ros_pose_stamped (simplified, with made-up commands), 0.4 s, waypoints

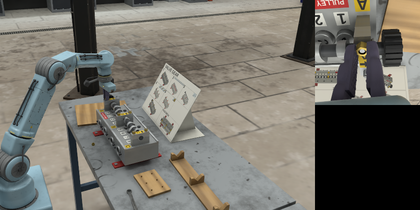R 550 278 184, -1 0 -100, -17 99 0, 12. Base. Camera 83 -1295 922, 39 81 -43, 90 -43 1
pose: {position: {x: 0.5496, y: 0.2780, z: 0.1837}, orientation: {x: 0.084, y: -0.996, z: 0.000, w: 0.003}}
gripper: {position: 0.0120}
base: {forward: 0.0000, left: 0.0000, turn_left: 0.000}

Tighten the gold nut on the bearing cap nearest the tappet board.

pose: {position: {x: 0.5543, y: 0.2759, z: 0.1836}, orientation: {x: -0.348, y: -0.937, z: 0.002, w: 0.003}}
gripper: {position: 0.0002}
base: {forward: 0.0001, left: 0.0000, turn_left: 0.000}
